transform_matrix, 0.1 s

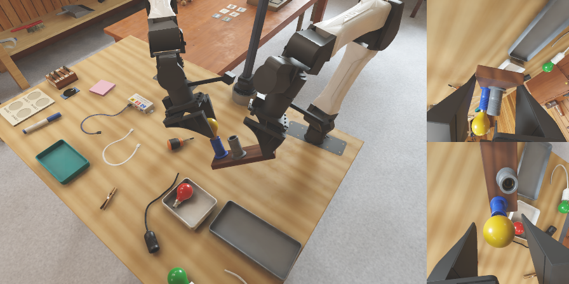R 341 78 185, 14 47 -87, 84 40 36, 72. L 310 224 162, 41 -24 -88, 89 33 33, 63. Camera 733 351 696, -53 -37 -77, -54 84 -3
right matrix: -0.521 0.841 0.144 0.341 0.783 0.404 0.472 0.078 0.339 0.359 -0.870 0.185; gripper: 0.072
left matrix: -0.209 0.887 0.412 0.310 0.914 0.328 -0.241 0.224 -0.349 0.326 -0.879 0.162; gripper: 0.063

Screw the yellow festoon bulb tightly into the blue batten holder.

right matrix: -0.807 0.569 0.154 0.340 0.565 0.670 0.482 0.079 0.171 0.476 -0.863 0.189
left gripper: 0.053
